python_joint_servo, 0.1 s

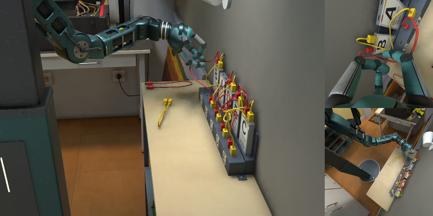R joints 53 26 70 -80 -52 -91, 316 -569 172, -6 -73 -68, 30 64 -71, 24, tips 0 16 118, 17 10 152, -22 13 152. Torso joints 719. Base. Camera -957 -283 688, 87 -10 -48, -11 -99 0
arm.servo_j([0.919, 0.460, 1.229, -1.394, -0.914, -1.587])
arm.gripper.move(0.024)
arm.move_thumb(0.000, 0.016, 0.118)
arm.move_index(0.017, 0.010, 0.152)
arm.move_middle(-0.022, 0.013, 0.152)
torso.move(0.719)
base.move(0.000, 0.000, 0.000)

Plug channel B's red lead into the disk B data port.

arm.servo_j([0.894, 0.465, 1.254, -1.299, -1.067, -1.570])
arm.gripper.move(0.023)
arm.move_thumb(0.001, 0.016, 0.118)
arm.move_index(0.016, 0.009, 0.151)
